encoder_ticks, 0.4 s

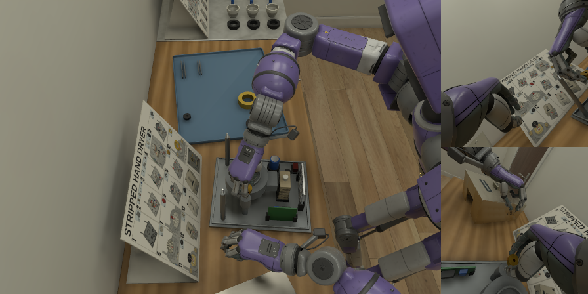R joints 124 34 -98 107 79 -48 23, 505 20 148, -2 2 -100, 57 82 0, 20, tips 15 29 124, 24 63 125, 6 64 125, -10 42 56. L joints 57 70 -37 128 22 -36 52, 546 204 172, 54 -20 -82, -77 28 -58, 12, tips 15 -33 124, 23 -60 125, 6 -60 125, -10 -40 66. Torso joints 393. Base. Camera 570 589 1027, 0 -63 -78, -100 1 -1
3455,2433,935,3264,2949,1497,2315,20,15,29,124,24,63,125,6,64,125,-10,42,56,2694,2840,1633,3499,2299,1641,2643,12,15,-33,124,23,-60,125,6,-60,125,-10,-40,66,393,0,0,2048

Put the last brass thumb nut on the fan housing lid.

3429,2435,924,3264,2913,1513,2329,5,16,39,121,23,58,124,6,60,123,-10,42,57,2694,2840,1633,3499,2299,1641,2643,12,15,-33,124,23,-60,125,6,-60,125,-10,-40,67,393,0,0,2048
